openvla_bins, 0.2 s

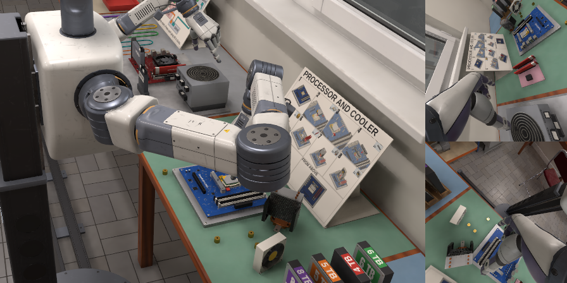R 97 51 1342, 29 66 69, -80 56 -20, 72, tips 15 -12 123, 15 105 124, 6 44 75, -10 40 66, -21 39 60. L -18 -287 1784, 17 66 73, -68 -46 57, 65, tips 15 7 124, 15 -101 125, 6 -44 74, -10 -40 66, -21 -39 60. Camera 1008, 8 -82 -56

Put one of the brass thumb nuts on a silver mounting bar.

109 137 117 113 110 146 190 128 128 128 128 128 128 128 128 128 128 128 128 128 128 128 128 128 128 128 128 128 171 128 128 128 128 128 128 128 128 128 128 128 128 128 128 128
